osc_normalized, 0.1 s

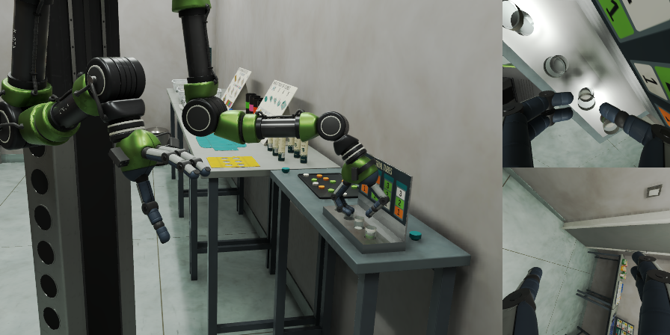R 429 -274 230, 83 -13 -54, 53 -8 84, 126, tips 0 -75 146, 12 74 147, -12 74 147. L 537 305 54, 7 0 -100, 100 -2 7, 33, tips 0 26 130, 12 -25 131, -12 -24 130. Base. Camera 894 -847 484, -49 83 -26, 86 51 3

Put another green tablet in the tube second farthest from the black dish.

[0.000, 0.000, 0.000, 0.000, 0.000, 0.000, -1.00, 0.000, 0.000, 0.000, 0.000, 0.000, 0.000, 0.000, 0.000, 0.000, -0.026, 0.018, 0.025, 0.000, 0.001, 0.007, 0.47, 0.000, 0.000, 0.000, 0.000, 0.000, 0.000, 0.000, 0.000, 0.000, 0.000, 0.000, 0.000]
